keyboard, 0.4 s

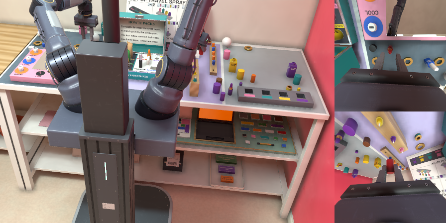R 197 794 1542, 34 81 48, -82 0 57, 20. L -376 866 1747, 0 100 -2, -98 1 18, 32. Base. Camera 1749, 3 61 80, 100 -5 0

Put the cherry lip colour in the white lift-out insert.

R> x20 L> d1 f7 w4
